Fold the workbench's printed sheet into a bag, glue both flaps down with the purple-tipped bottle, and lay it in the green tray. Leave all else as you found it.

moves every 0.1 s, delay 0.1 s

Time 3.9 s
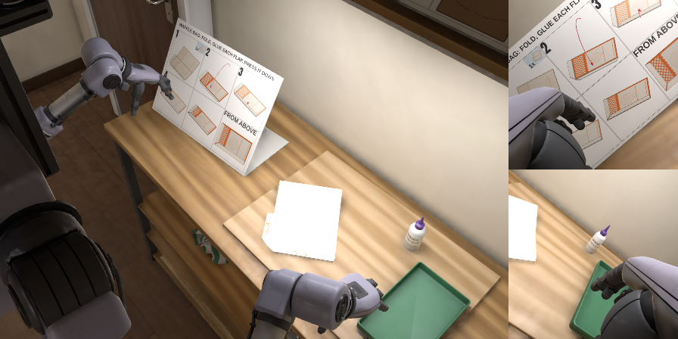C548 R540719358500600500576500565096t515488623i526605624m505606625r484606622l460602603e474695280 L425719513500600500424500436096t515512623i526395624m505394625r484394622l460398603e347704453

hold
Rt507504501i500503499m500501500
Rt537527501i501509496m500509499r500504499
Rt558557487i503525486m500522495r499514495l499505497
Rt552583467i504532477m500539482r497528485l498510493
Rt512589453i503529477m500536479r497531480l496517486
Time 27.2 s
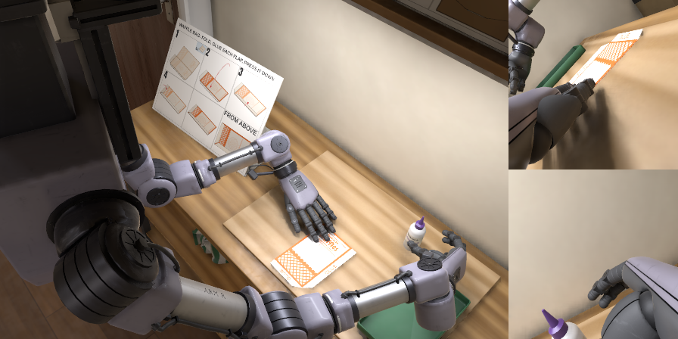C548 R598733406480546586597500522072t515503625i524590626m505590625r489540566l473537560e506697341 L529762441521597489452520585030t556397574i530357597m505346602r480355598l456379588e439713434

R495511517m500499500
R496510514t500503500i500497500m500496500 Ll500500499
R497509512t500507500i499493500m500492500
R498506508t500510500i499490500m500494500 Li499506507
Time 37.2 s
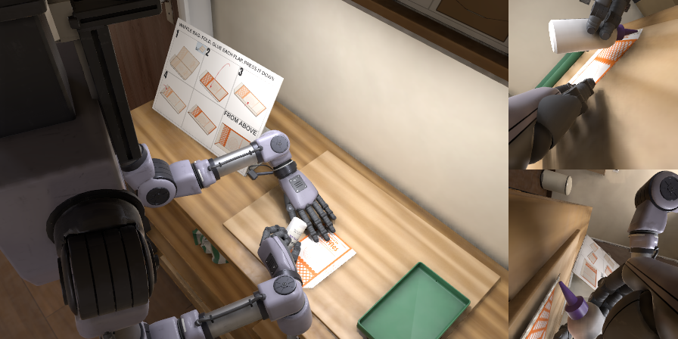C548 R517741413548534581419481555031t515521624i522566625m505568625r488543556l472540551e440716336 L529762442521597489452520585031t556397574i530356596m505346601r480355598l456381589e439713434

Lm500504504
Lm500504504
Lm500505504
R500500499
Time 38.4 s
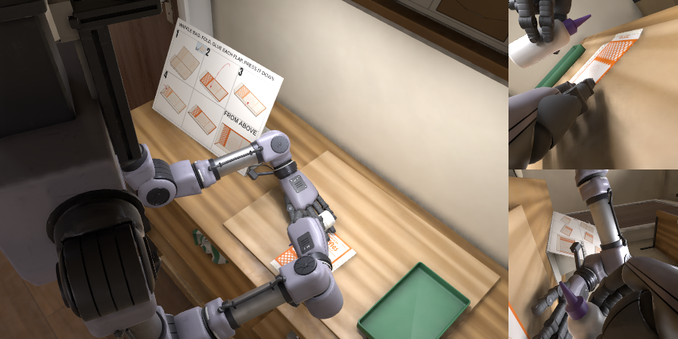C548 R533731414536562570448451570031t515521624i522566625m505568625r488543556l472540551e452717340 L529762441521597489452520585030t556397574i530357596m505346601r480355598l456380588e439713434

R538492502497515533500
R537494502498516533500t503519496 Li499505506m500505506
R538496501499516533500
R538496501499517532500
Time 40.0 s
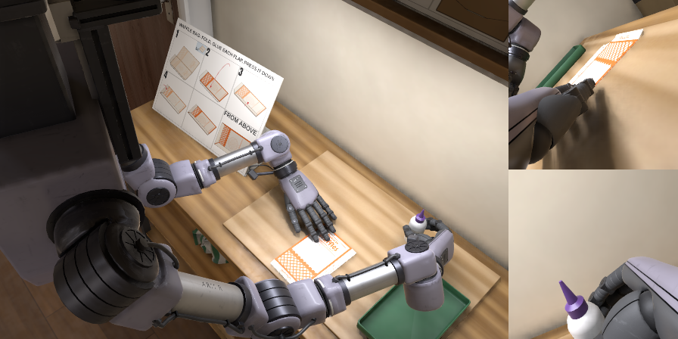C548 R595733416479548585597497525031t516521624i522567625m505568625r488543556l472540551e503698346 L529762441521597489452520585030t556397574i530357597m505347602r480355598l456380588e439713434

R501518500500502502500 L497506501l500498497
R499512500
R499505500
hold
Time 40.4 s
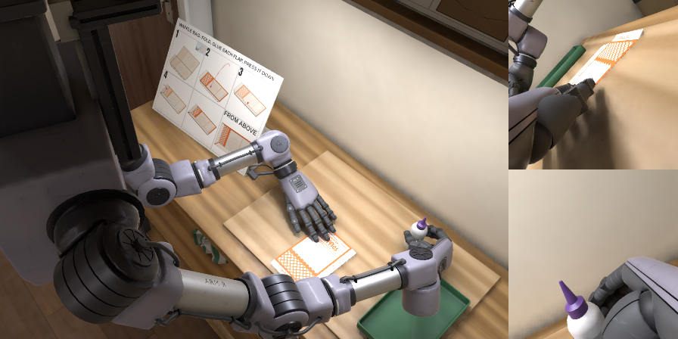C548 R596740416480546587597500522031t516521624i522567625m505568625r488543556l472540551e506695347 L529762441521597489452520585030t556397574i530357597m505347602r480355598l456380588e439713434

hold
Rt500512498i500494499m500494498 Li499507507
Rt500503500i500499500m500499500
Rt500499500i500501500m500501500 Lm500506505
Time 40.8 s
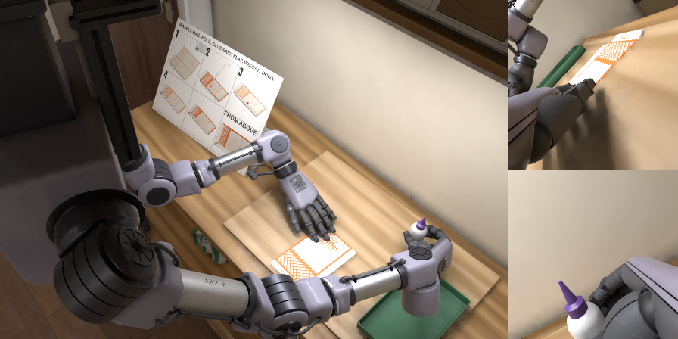C548 R596740416480546586597500522032t516521625i522567626m505568625r488543556l472540551e506695347 L529762441521597489452520585030t556397574i530357597m505347602r480355598l456380588e439713434

hold
Rt500500499i500501500m500501500
Rt500499500i500501500m500501500
Rt500497500i500504500m500504500 Lm499504505
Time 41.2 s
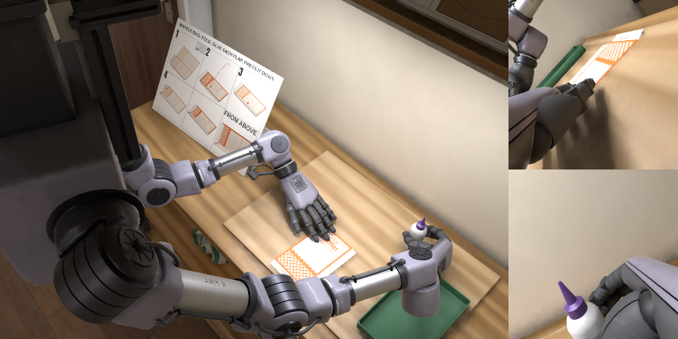C548 R596740416480546586597500522035t516519624i522568626m505570625r488543556l472540551e506695347 L529762441521597489452520585030t556397574i530357597m505347602r480355598l456380588e439713434

Rt500493500i501509500m500508500r500499504l500499503
Rt500492500i501512500m500510500r500499505l500499504
Rt500490500i501513500m500511500r500500506l500499504 Lm499506507
Rt500494500m500508500r500499506l500499505
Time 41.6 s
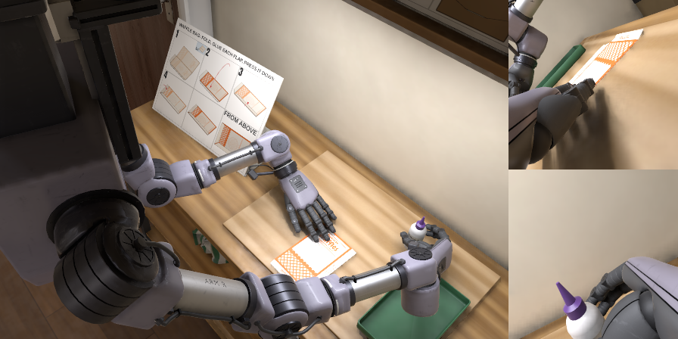C548 R596740416480546586597500522051t515512625i523578626m505579625r488542559l473539554e506695347 L529762441521597489452520585030t556397574i530357597m505347602r480355598l456380588e439713434

Rt500497500l500499504
Rr500498504l500499504
Rt500501500m500501500
R500499498t500498500i500503500m500503500 Lm499506506
R502495491t500497500i500504500m500504500
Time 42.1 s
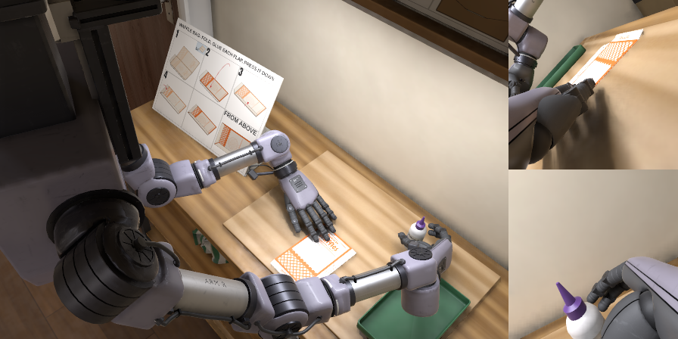C548 R596740416480546586597500522062t515508625i524585626m505585625r489540565l473538559e506695347 L529762441521597489452520585030t556397574i530357597m505347602r480355598l456380588e439713434

R503490483m500504500 Li499506507
R505484474
R506482472 Lm499505506
R505484476
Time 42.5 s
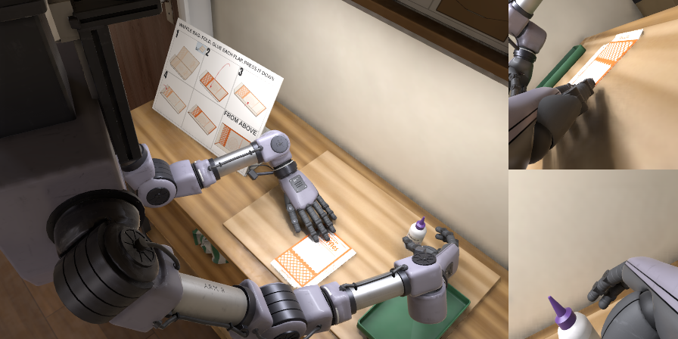C548 R597735409480547586598500522069t515505625i524589626m505589625r489540566l473538560e505697343 L529762441521597489452520585030t556397574i530357597m505347602r480355598l456380588e439713434

R503488483 Ll500501500
R501494491 Lm499505505
hold
Li499506506l499496495
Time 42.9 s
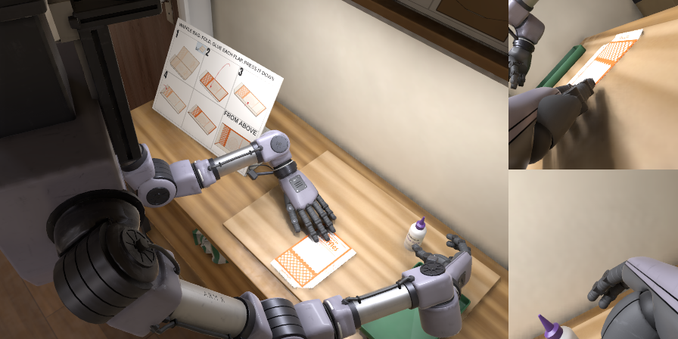C548 R599730401480547586598500522069t515505625i524589626m505589625r489540566l473538560e505698337 L529762441521597489452520585030t556397574i530357597m505346602r480355598l457382590e439713434

hold
Rt501500500i500502499 Ll499496495
Rt522512501i501513497m500506501r500500503
Rt548537491i503530491m500524499r500502522l500499509 Lm499505506
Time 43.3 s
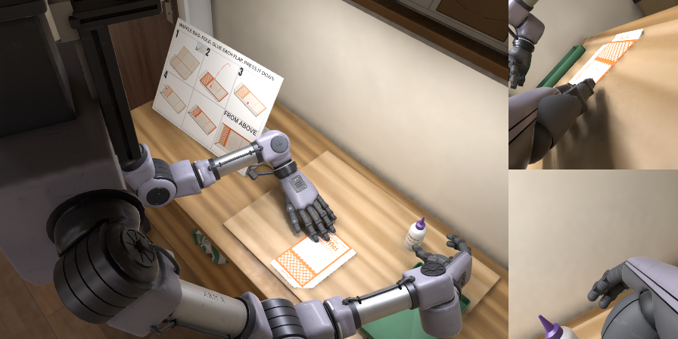C548 R599730401480546586597500522069t515505625i524589626m505589625r489540566l473538560e505698337 L529762441521597489452520585030t556397574i530357597m505347602r480355598l456380588e439713434

Rt555562474i505545478m500547490r498534551l498512533 Lm499505506
Rt531576457i505541474m500553479r493586541l490552543
Rt496567458i503524482m500539478r491602508l484578522 Lm499505505
Rt483541473i501510490r493575481l484573493 Lm499505505
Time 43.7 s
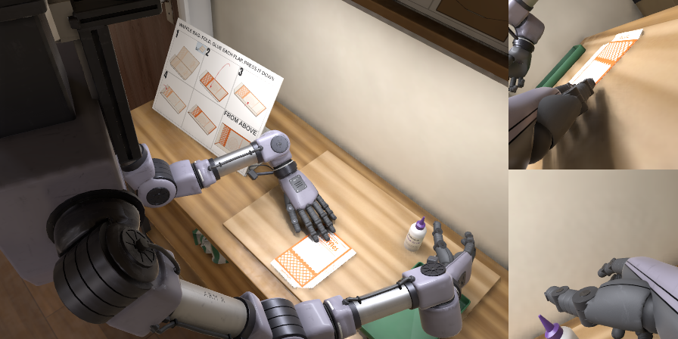C548 R599730401480546586597500522057t576561602i529632607m505634618r487570617l471548593e505697337 L529762441521597489452520585030t556397574i530357597m505346602r480355598l456380589e439713434

Rt484518489i500502498m500503497r498524486l493533487 Lm499505505
Rt493502501i499495505m500485512r500499501l498508494 Li499507507m499506506
Rt493492510i498485514m500436522r504461520l503488508 Lm499506506
Rt488485516i497478518m500397491r508413504l510452512
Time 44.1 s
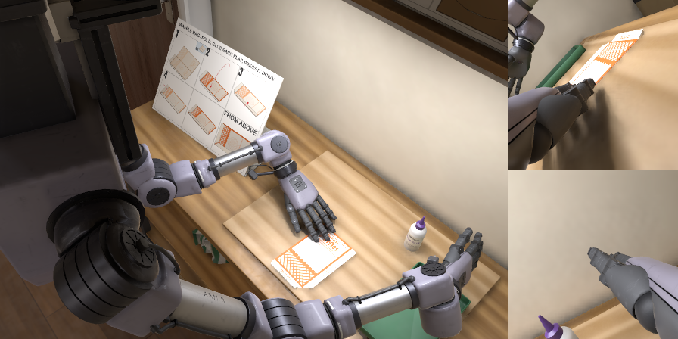C548 R599730401480546586597500522028t559601576i530641599m505648607r481639603l457616591e505697337 L529762441521597489452520585030t556397574i530357597m505346602r480355598l456380589e439713434

Rt479480515i497476517m500408450r508403461l516423485 Lm499505506
Rt481485509i498483510m500450443r505435443l513434460 Lm499505506
Rt486493502i499489505r501481452l506467452 Lm499505506
Rt495495502
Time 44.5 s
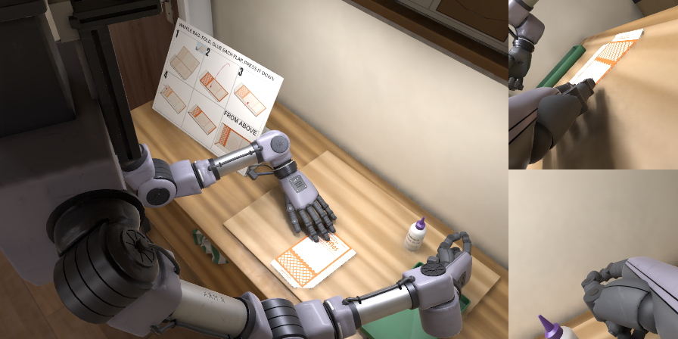C548 R599730401480546586597500522000t539583593i527615619m505540577r489537579l473541583e505698337 L529762441521597489452520585030t556397574i530357597m505346602r480355598l456380589e439713434

Rt497497502i500498501m500501494r500501493
R499501499499499499500t499498502l500500497 Li499506507m499505505
R496503498498497497500t499499501r500500498 Li499506507m499505505
R491505496495493493500t500500499 Lm499505505
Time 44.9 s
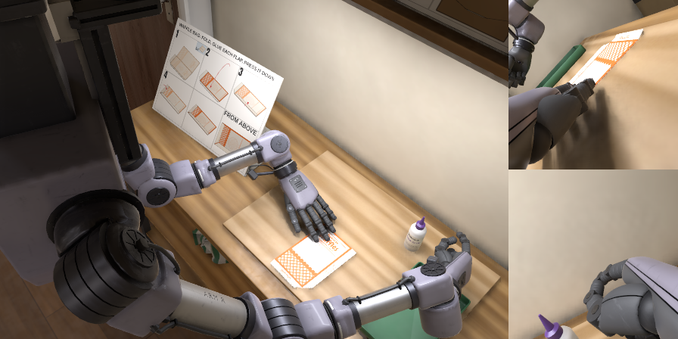C548 R599730401480547586597500523000t533578595i526610621m505540565r489537560l473536555e505697337 L529762441521597489452520585030t556397574i530357597m505346602r480355598l456380588e439713434

R485508492491489488500 Lm499505505
R480510489489485485500 Li499506506m499506506
R475513488487481482500 Li499506506m499506506
R472513488486478479500 Li499506506m499505506
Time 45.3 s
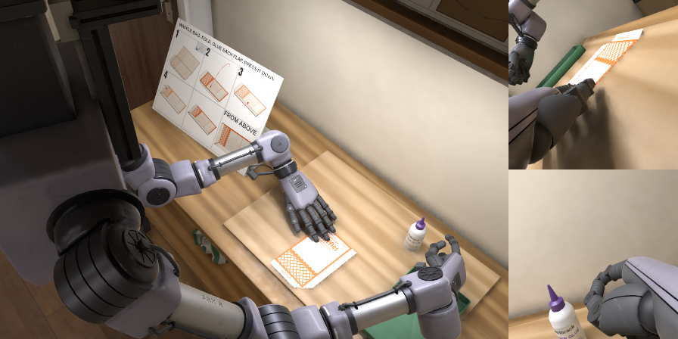C548 R593734397476561576591488539000t533578594i526610621m505540564r489537559l473536554e503700334 L529762441521597489452520585030t556397574i530357597m505347602r480355598l456380588e439713434

R470514488486476477500 Lm499505506
R470514489487476477500 Lm499505506
R470513491488476478500 Lm499506506
R470512493489476479500 Lm499506506
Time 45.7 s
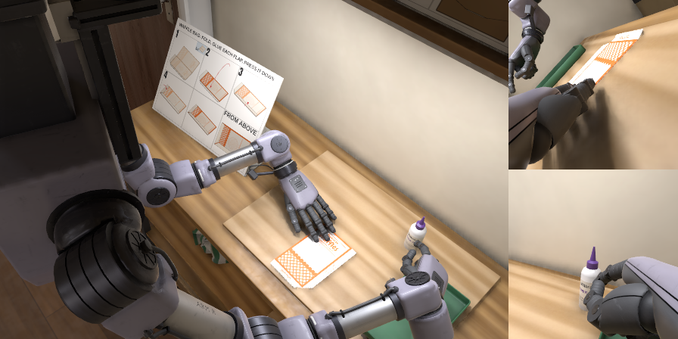C548 R581740391479583552565472571000t533578594i526610621m505540564r489537559l473536554e497704331 L529762441521597489452520585030t556397574i530357597m505346602r480355598l456380588e439713434

R469512494489475479500 Li499506507m499506506
R469512497490475480500 Lm499506506
R472511499492477482500 Lm499506506
R476509500494480485500 Lm499505506
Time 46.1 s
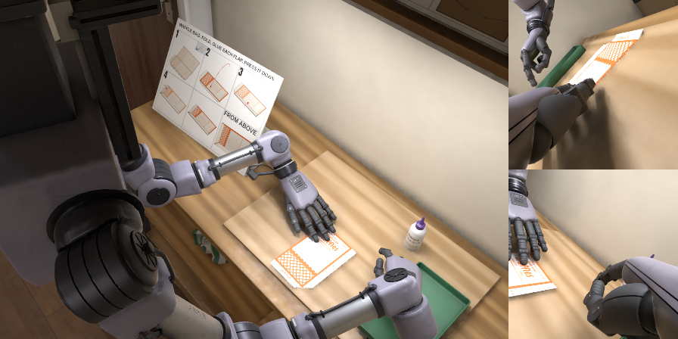C548 R568746388493594532525471592000t533578594i526610621m505540564r489537559l473536554e490708331 L529762441521597489452520585030t556397574i530357597m505347602r480355598l456380588e439713434

R483508500496486490500 Lm499505506
R490507500497491494500 Lm499506506
R495504500 Lm499506506
Lm499506506
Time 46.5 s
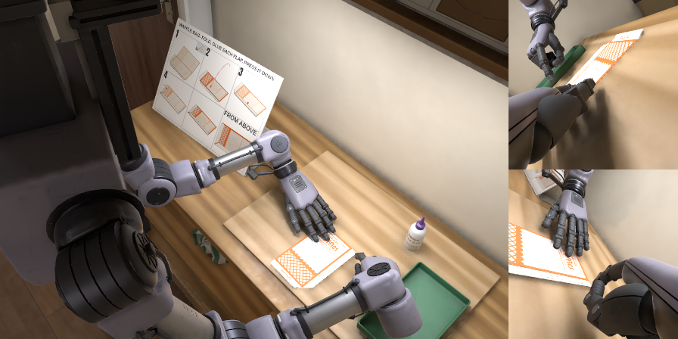C548 R561750388503597525499476597000t533578594i526610621m505540564r489537559l473536554e485710333 L529762441521597489452520585030t556397574i530356597m505346602r480355598l456380588e439713434

Li499507506m499506506
Lm499506506
R500502500 Li499506506m499505506
R499506500 Li499507507m499506506
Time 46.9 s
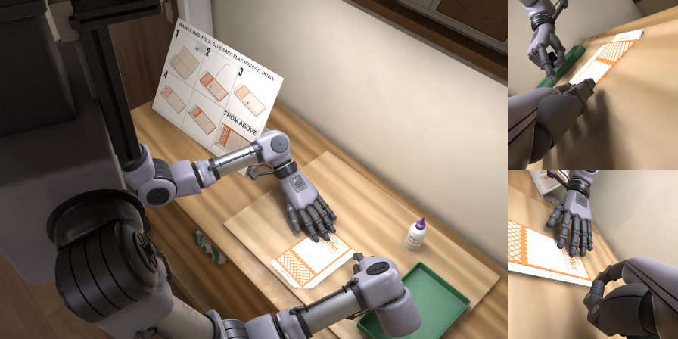C548 R561750388503597524498476597000t533578594i526610621m505540564r489537559l473536554e485710333 L529762441521597489452520585030t556397574i530357597m505347602r480355598l456380588e439713434

R499510501 Li499506506m499506506l500501500
R499512501 Li499507507m499506506
R498511501 Li499507507m499506506
R497508502 Li499508508m499506507l499496495
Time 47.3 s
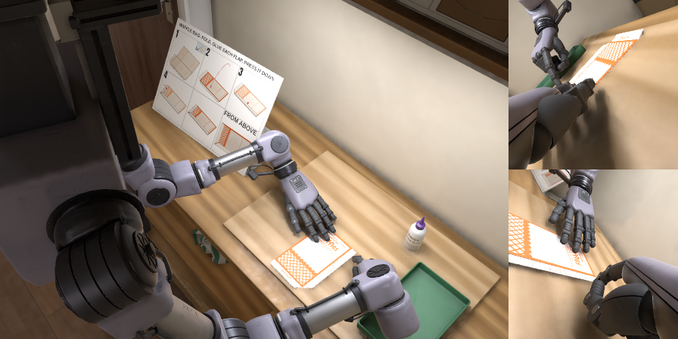C548 R561754388503597524498476597000t533578594i526610621m505540564r489537559l473536554e485710334 L529762441521597489452520585030t556397574i530357597m505347602r480355598l457382590e439713434

R497505503 Lm499506507
R496503504 Lm499506507
R495502504 Lm499506506
R495500504 Lm499505506
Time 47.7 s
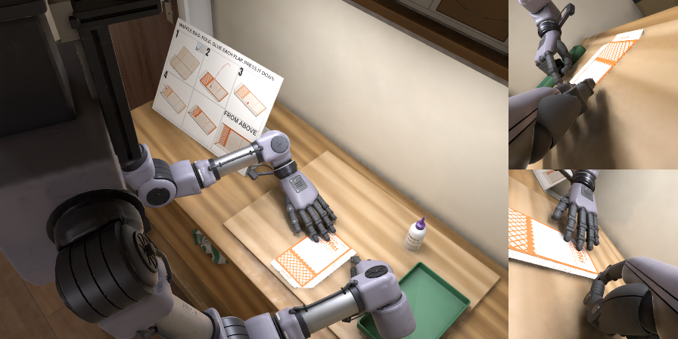C548 R560756390503597525498475597000t533578594i526610621m505540564r489537559l473536554e484711335 L529762441521597489452520585030t556397574i530358597m505347602r480355598l456380588e439713434

R495500503 Lm499505506
R496500502 Li499507508m499505505
R496499502 Lm499506506
R495498503i500504498 Lm499506506
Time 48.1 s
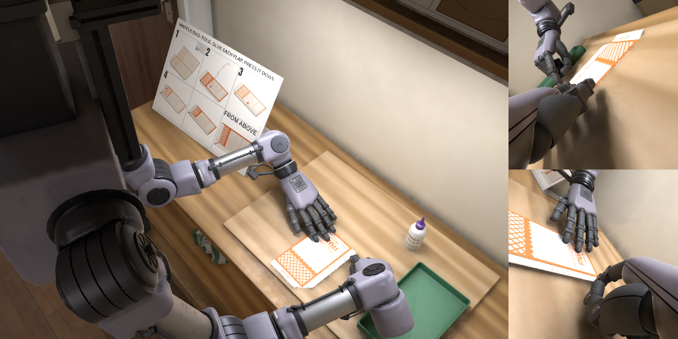C548 R559755390504597525499475597000t533578594i526607622m505540564r489537559l473536554e483711335 L529762441521597488452520585029t556397574i530358597m505347603r480355598l456380588e438713434

R494498504500499500500 Li499506507m499505505
R493498505i501506498 Li499506506m499505505
R492499507i501506498 Lm499504505
R491501508 Li499505506m499504505l500501500
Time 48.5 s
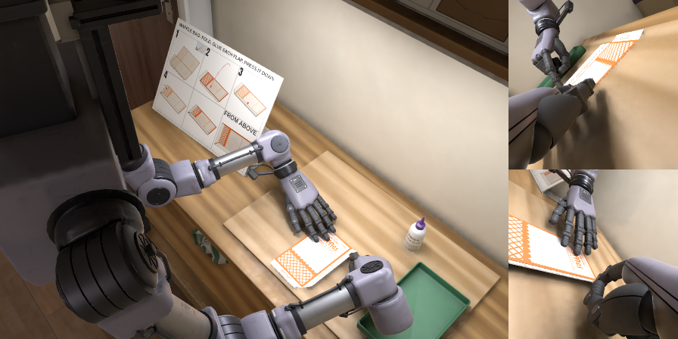C548 R559753391504597525499475597000t533578594i526606622m505540564r489537559l473536554e482711336 L529762441521597488452521585030t556397574i530357598m505347603r480355598l456380588e438713434

R492502508i501505498 Li499506506m499504505
R492502508 Li499506506m499506506
R492504508i501505498 Lm499506506l499496495
R495506505 Li499506506m499506506
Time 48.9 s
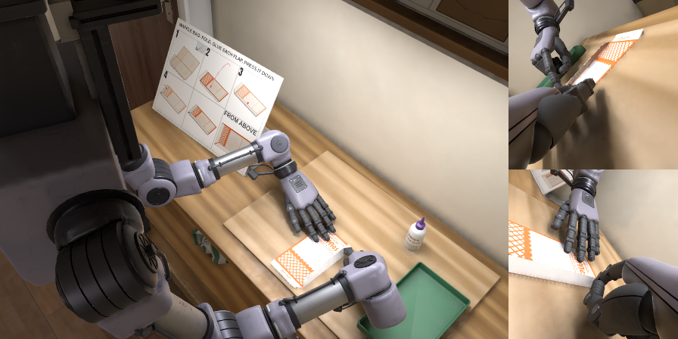C548 R556754395503597525498475597000t533578594i527612621m505540564r489537559l473536554e480712339 L529762441521597489452520585030t556397574i530357597m505346602r480355598l457383591e438713434

R497506503i500501500 Lm499505504
R497505502 Lm499505505
R497504500i500499501 Lm499505504
R494503497 Lm499506506
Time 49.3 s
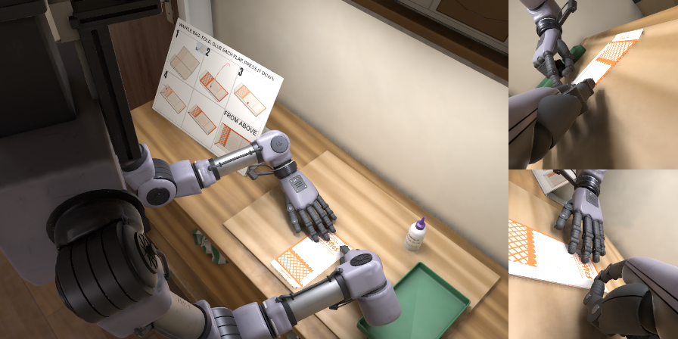C548 R554756396503597525498475597000t533578594i527615620m505540564r489537559l473536554e479712340 L529762441521597489452520585030t556397574i530357597m505347602r480355598l456380588e439713434

R490502493 Lm499506506
R486502490i500497501 Lm499504505
R485502488i500496502 Li499506507m499504505
R486502488i500495502 Li499506507m499505505
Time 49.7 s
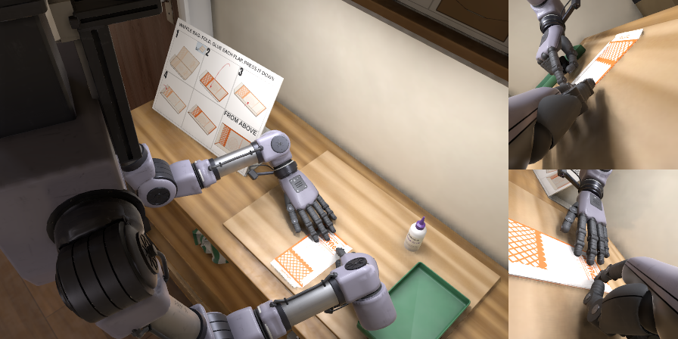C548 R551756394504597525498475597000t533578594i527616619m505540564r489537559l473536554e475713338 L529762441521597489452520585030t556397574i530357597m505347601r480355598l456380588e439713434

R486502488i499494502 Lm499506506
R486502488i499493502 Lm499506506
R485502488i499492503 Li499506506m499506507
R485502487i499491503 Lm499507507
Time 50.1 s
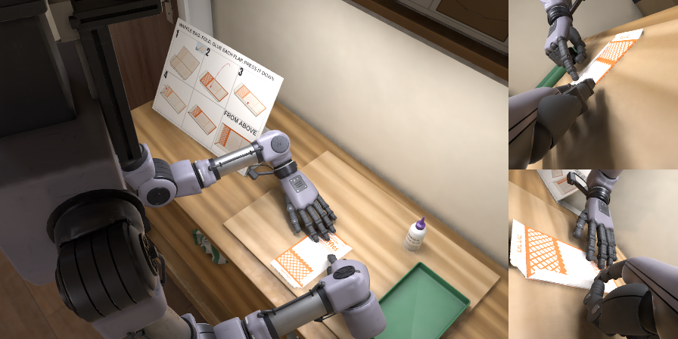C548 R546756389504597525498475597000t533578594i527615619m505540564r489537559l473536554e470715333 L529762441521597489452520585030t556397574i530356597m505347601r480355598l456380588e439713434

R485502487 Li499506506m499507507
R485503487i499491503 Lm499506507
R484503487i499491503 Lm499507508
R484503487 Li499506506m499506507
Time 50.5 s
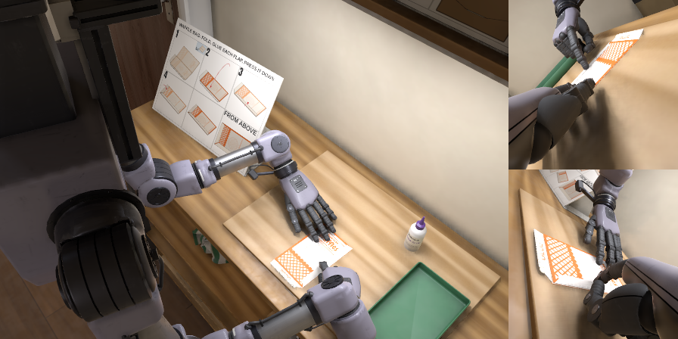C548 R540756385504597525498475597000t533578594i527612620m505540564r489537559l473536554e464716328 L529762441521597489452520585030t556397574i530357597m505347602r480355598l456380588e439713434

R485503487i499491503 Lm499506506
R485503487i499491503 Lm499506506
R486502489 Lm499506506
R489500492i499491503 Li499506507m499505506
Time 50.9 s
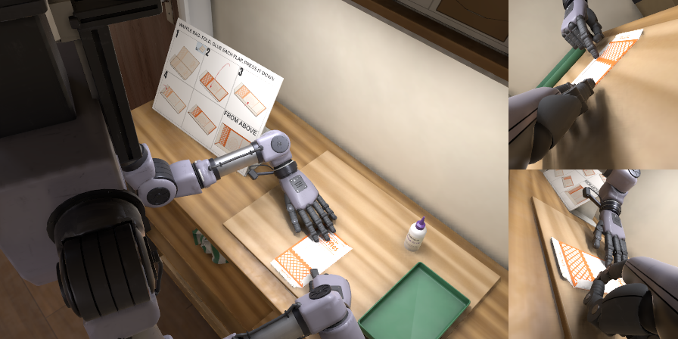C548 R534755380504597526499474597000t533578594i527611621m505540564r489537559l473536554e458717322 L529762441521597489452520585030t556397574i530357597m505347602r480355598l456380588e439713434

R492497494i499491503 Li499506507m499505506
R494493495 Li499506507m499505506l500501500
R494490495 Lm499505506
R494490495i500503500 Lm499505506
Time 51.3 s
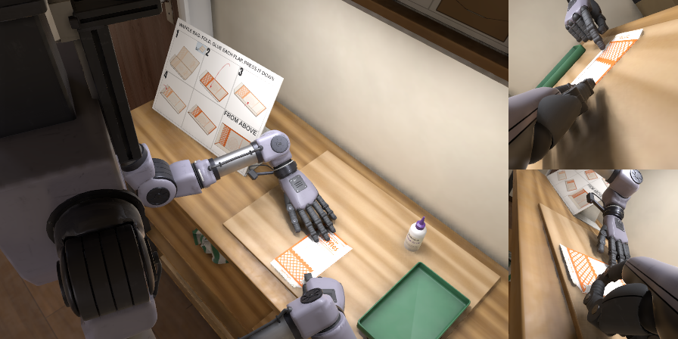C548 R531753378503597525498475597000t533578594i526603623m505540564r489537559l473536554e456717319 L529762441521597489452520585030t556397574i530356597m505346602r480355598l456380588e439713434

R494491495i501507498 Li499506506m499506506l499496495
Ri501507498 Li499506506m499508508
Li499506506m499508508
Ri500502499 Li499506506m499505505
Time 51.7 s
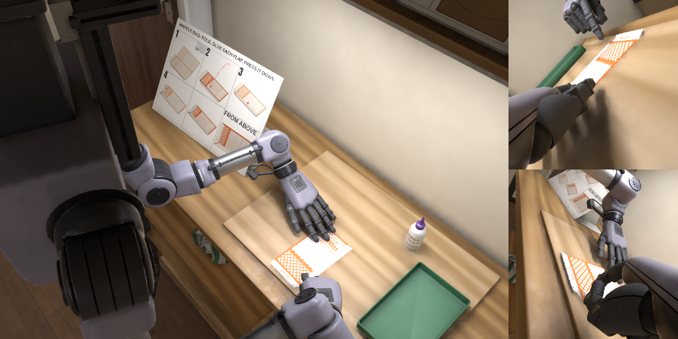C548 R529750376504597524498476597000t533578594i526608622m505540564r489537559l473536554e454716317 L529762441521597489452520585030t556397574i530357597m505347602r480355598l456381589e439713434

Li499506506m499505505
R498500501 Li499506506m499505505
R493500502500500501500 Li499506506m499505505
R485500504500500502500 Lm499505505
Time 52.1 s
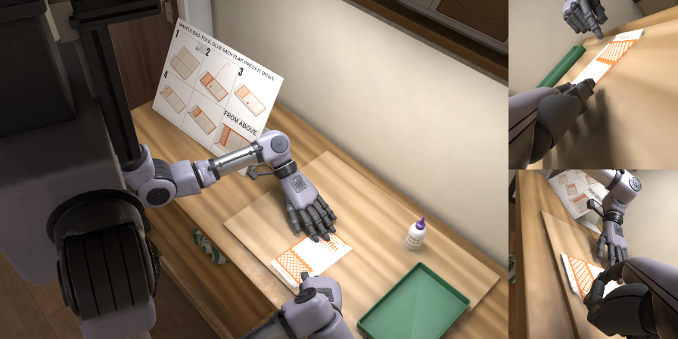C548 R528750376503597524498476597000t533578594i526610621m505540564r489537559l473536554e454716317 L529762441521597489452520585030t556397574i530357597m505347602r480355598l456380588e439713434

R475500507501500503500 Lm499505505
R468501510501500504500 Li499506507m499505506
R465501512500500504500 Li499506507m499505506
R467502511500500504500 Li499506507m499505506
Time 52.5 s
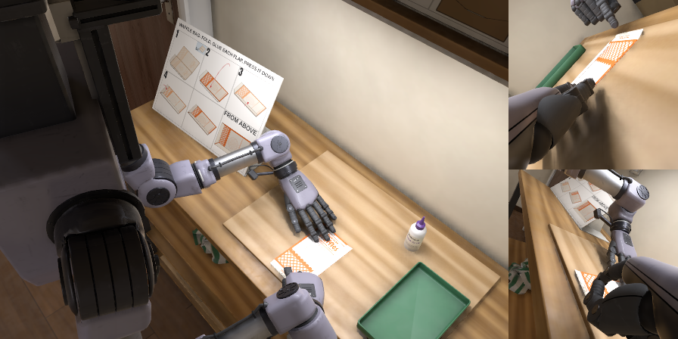C548 R517750380499597525499475597000t533578594i526610621m505540564r489537559l473536554e446717321 L529762441521597489452520585030t556397574i530357597m505346602r480355598l456380588e439713434

R477507509501500504500 Lm499506506
R489511505 Li499507507m499506506
R497512502 Lm499506506
R500511501 Lm499506506
